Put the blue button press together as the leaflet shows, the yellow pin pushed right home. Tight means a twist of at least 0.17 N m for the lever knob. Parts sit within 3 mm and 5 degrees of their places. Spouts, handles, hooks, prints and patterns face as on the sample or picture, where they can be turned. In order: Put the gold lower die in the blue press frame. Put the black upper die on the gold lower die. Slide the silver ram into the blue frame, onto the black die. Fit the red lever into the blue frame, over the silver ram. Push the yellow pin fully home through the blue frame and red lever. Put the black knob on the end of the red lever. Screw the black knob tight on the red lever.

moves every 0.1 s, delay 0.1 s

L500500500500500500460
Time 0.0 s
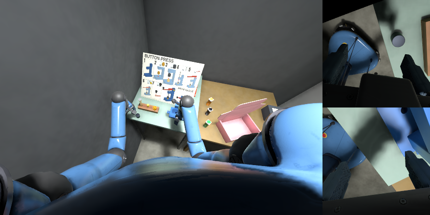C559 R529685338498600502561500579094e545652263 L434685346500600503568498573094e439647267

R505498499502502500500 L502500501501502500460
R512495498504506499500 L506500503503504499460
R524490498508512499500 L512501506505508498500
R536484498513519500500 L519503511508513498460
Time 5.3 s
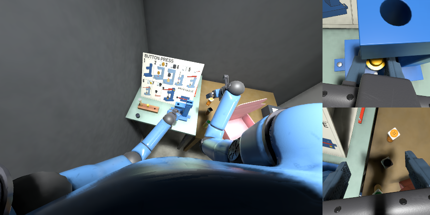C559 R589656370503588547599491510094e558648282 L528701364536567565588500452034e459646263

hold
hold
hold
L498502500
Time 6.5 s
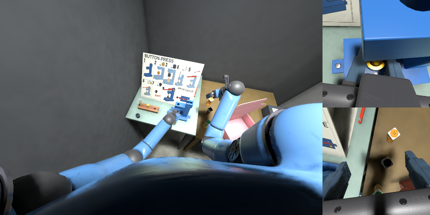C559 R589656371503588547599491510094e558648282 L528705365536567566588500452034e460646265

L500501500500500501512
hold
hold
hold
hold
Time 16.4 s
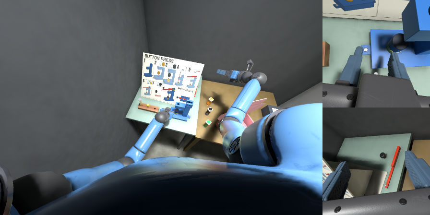C559 R606639411461549578590538520094e582631304 L510693361530574560591498458046e452649257

L454484517491493504500
L453483516491493504500
L453483516491492504500
L454485516491492504500
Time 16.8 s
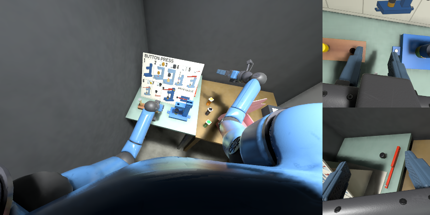C559 R606639411461549578590539520094e582631303 L489686368520583552595497467046e450648263

L454486517492492503500
L453489517492492503500
L453490517492492503500
L457492516493493503500
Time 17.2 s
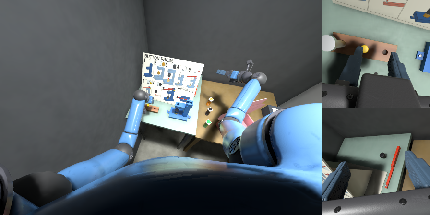C559 R606639411461549578590538520094e582631303 L468680375511590542598498479046e447644274

L464495513495494502500
L474496509497495502500
L484497505498497501500
L493498502499498501500
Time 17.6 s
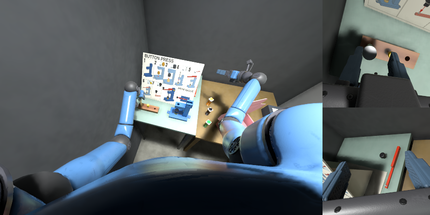C559 R606639411461549578590538520094e582631303 L453678381504594535599500489046e444640282

hold
L501500500500500500500
hold
L500501500
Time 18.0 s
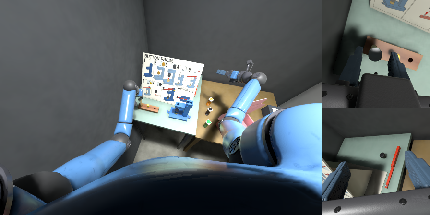C559 R606639411461549578590538520094e582631303 L451677381503594534600500490046e443640284

L500504500
L500509500
L500516501
L500520501
